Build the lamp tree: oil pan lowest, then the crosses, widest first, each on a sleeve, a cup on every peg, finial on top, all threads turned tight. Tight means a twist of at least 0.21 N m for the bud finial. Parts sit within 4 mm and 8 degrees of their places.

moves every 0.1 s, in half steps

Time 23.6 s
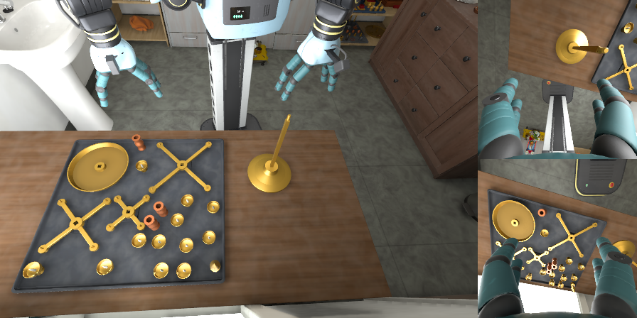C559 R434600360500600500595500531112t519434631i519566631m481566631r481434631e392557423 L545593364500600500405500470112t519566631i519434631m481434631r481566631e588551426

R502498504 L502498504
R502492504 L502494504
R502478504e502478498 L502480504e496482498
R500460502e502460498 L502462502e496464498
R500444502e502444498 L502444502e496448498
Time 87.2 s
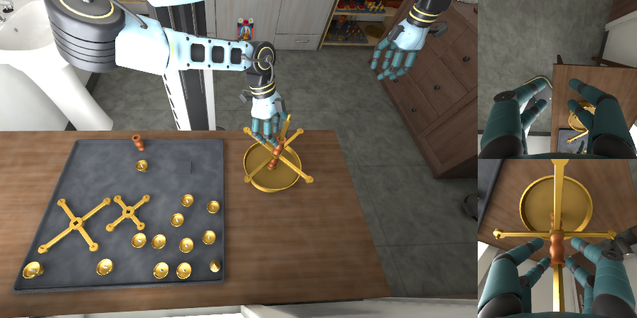C559 R529624348533590472567498574039t518472631i519528631m481519634r481482634e444547335 L609598392500600500509500400032t519524631i519476631m481476631r481524631e588529465

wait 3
Rm500494498r500506498
Rm500501500r500499500
Rt500498500i500502500m500502500r500498500
Rt500495500i500505500m500504500r500496500
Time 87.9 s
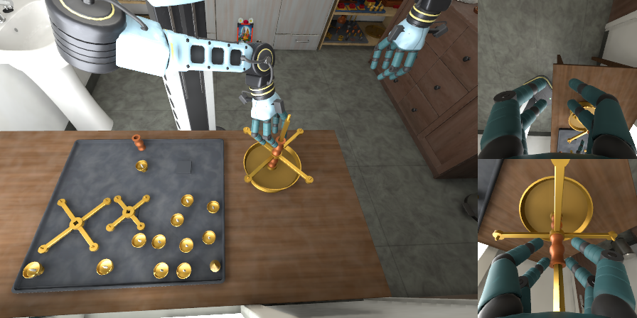C559 R529625348533590472567498574041t518471631i519529631m481521634r481480634e444548335 L609598392500600500509500400032t519524631i519476631m481476631r481524631e588529465

Rm500510498r500491498
Rt500499500i500501500m500511498r500489498
Rt500503500i500498500m500507498r500492498
Rm500502499r500497499
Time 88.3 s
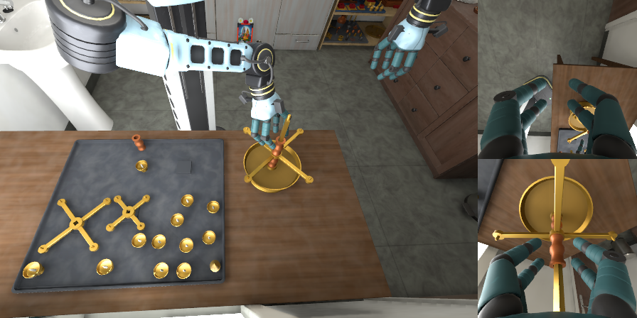C559 R529625348533590472567498574044t518470631i519531631m481530632r481470632e444548335 L609598392500600500509500400032t519524631i519476631m481476631r481524631e588529465

R496498502i500498500r500500499
R496494503
R493488505m500499500
R491478507
R477476507
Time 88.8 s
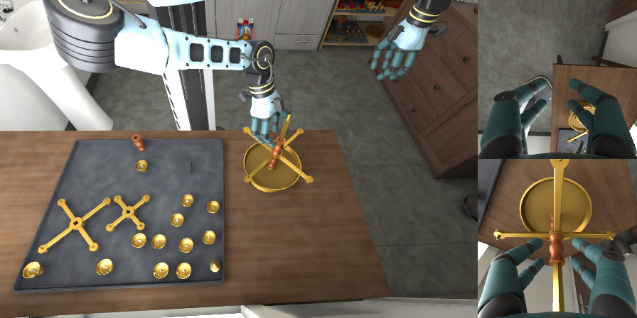C559 R528623348534590472567498574042t518471631i519529631m481530632r481471631e444547335 L609598392500600500509500400032t519524631i519476631m481476631r481524631e588529465

R458476511
R429488503502506500500
R398504492504514502500
R372524476505528507500e411502483
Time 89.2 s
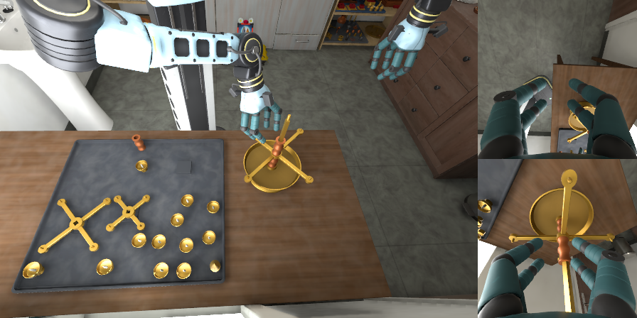C559 R519621349533590472569498572042t518471631i519529631m481529632r481471631e436546332 L609598392500600500509500400032t519524631i519476631m481476631r481524631e588529465

R353540464509542509500e401506488
R346550455513554512500e396508493
R343556449515562512500e391510501
R344556443517564510500e390508509
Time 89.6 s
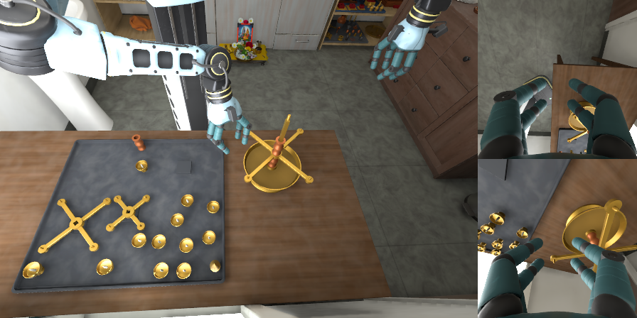C559 R496628342521593470585498552042t518471631i519529631m481529632r481471631e419547331 L609598392500600500509500400032t519524631i519476631m481476631r481524631e588529465

R342556439517566510500e387502515
R343554437517566508500e389496521
R343550437517566506500
R343548437518566504500
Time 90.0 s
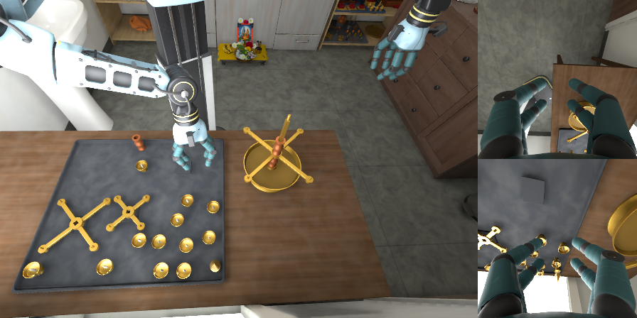C559 R471637332507597475598498518042t518471631i519529631m481529632r481471631e401547334 L609598392500600500509500400032t519524631i519476631m481476631r481524631e588529465

R343546437518566502500
R341542436518566502500
R338540438518566500500
R338538440518566498500
